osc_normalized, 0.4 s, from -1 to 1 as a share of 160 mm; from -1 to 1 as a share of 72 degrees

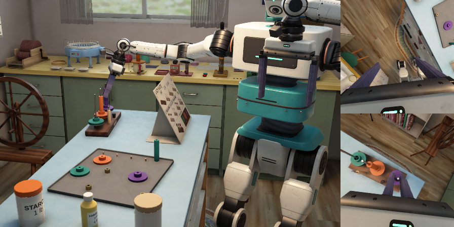R 155 -818 880, 28 -24 -93, -65 -76 0, 18. L 410 162 1100, 0 0 -100, 0 -100 0, 128. Base. Camera 1489 536 1419, -77 -55 -32, -59 81 1

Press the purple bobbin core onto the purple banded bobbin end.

[0.004, 0.010, -0.117, 0.005, 0.003, 0.002, 1.00, 0.000, 0.000, 0.000, 0.000, 0.000, 0.000, -1.00, 0.000, 0.000, 0.000]
